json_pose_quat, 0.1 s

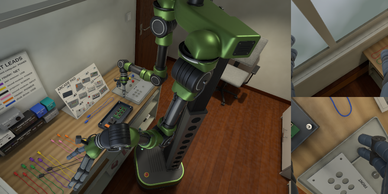R 339 -396 139, 26 -8 -96, 29 -95 15, 105, tips 0 -86 141, 12 36 146, -12 36 147. L 564 427 521, 74 44 -51, 29 -89 -36, 126, tips 0 75 146, 12 -74 147, -12 -74 147. Base. Camera 381 712 1184, -17 -68 -72, -98 17 7
{"right": {"position": [0.339, -0.396, 0.139], "rotation": [0.058, 0.979, 0.153, 0.122], "gripper": 0.105, "thumb": [0.000, -0.086, 0.141], "index": [0.012, 0.036, 0.146], "middle": [-0.012, 0.036, 0.147]}, "left": {"position": [0.564, 0.427, 0.521], "rotation": [0.230, -0.867, -0.048, -0.439], "gripper": 0.126, "thumb": [0.000, 0.075, 0.146], "index": [0.012, -0.074, 0.147], "middle": [-0.012, -0.074, 0.147]}, "base": [0.000, 0.000, 0.000]}

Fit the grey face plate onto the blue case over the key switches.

{"right": {"position": [0.338, -0.401, 0.137], "rotation": [0.055, 0.979, 0.153, 0.124]}, "left": {"position": [0.561, 0.421, 0.524], "rotation": [0.233, -0.867, -0.047, -0.439], "middle": [-0.012, -0.073, 0.147]}, "base": [-0.014, -0.019, -0.093]}
